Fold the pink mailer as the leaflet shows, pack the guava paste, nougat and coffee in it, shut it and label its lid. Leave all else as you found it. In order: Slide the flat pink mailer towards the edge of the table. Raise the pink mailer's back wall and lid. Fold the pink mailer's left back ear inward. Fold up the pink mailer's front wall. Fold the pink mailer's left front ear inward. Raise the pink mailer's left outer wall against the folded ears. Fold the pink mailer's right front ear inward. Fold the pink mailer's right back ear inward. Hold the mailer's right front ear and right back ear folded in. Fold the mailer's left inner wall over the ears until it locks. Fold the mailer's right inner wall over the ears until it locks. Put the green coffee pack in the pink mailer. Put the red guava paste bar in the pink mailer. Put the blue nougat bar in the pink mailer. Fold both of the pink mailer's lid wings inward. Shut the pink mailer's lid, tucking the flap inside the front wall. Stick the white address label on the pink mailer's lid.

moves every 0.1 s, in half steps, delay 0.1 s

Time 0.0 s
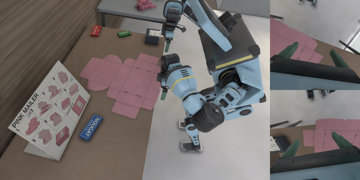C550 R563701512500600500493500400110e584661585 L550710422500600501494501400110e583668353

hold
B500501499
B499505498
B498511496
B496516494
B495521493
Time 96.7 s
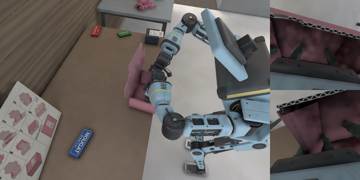C550 R538744471472596507468498405045e594669529 L532748436483598506469500405069e553692356

R494510497500498503490
R496508502499498501490
R499508504499500499490
R499508510499500499490
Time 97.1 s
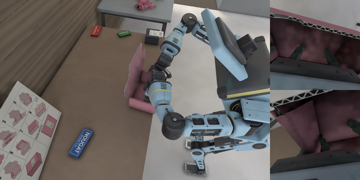C550 R538745473470595511467500406030e594668529 L532748436483598506469500405069e553692356

R501508514501498499490
R502508513504498498490
R500510511506500497490 L497536500499500499500
R500514508506500497490
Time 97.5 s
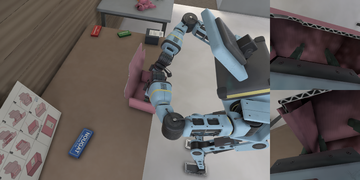C550 R538745474469595509468498405022e595669531 L532748436483598506469500405069e553692356

R499518507506500497490
R499524507506500497490
R499528507503498497490
hold
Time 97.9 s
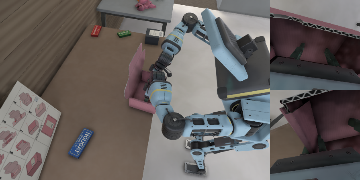C550 R538744475469595509467498406018e595669531 L532748436483598506469500405069e553692356

hold
R499526507501498499500
R499524504497498500500
R499520504493500499500
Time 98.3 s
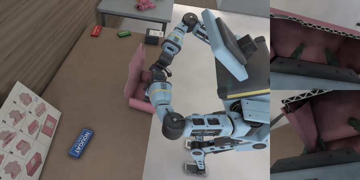C550 R538744475468594508467497406016e596669532 L532748436483598506469500405069e553692356

R497516503493500499500
R497514503500498497500
R497514503508498494490
R497518500510500495494
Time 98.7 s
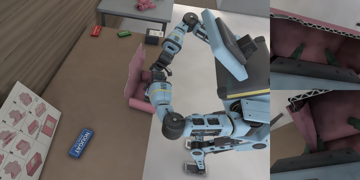C550 R539744475467594506468495406012e597670533 L532748436483598506469500405069e553692356

R497524500506500497494 L497536500
R497526497500498497495
R497528497
hold
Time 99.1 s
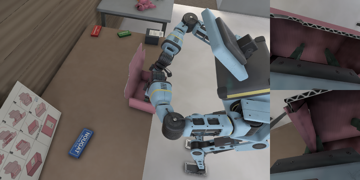C550 R539745476469594512467501406008e595669531 L532748436483598506469500405069e553692356

hold
R497532497499498499509e496506496
R497538497
R497542497499498499509
R497538497
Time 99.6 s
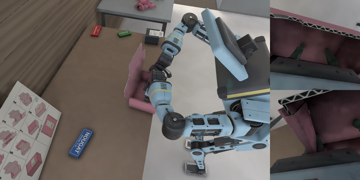C550 R539746476469594512467501406010e595669530 L532748436483598506469500405069e553692356

R497538497
hold
hold
R496542499
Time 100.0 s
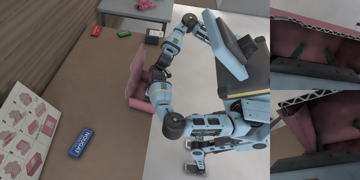C550 R539747476470595511467501406010e594669530 L532748436483598506469500405069e553692356

R496546499
R496548499
R496550499499498501510
R496548499499498501504
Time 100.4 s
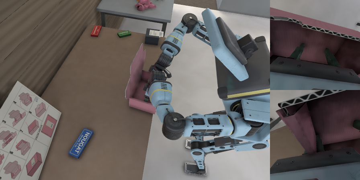C550 R539747476471595511467501406010e594669530 L532748436482598506469500405069e553692356

R493506502501500499500 L493506502500500500500
hold
L493506502500500500500
R501508501502500504497
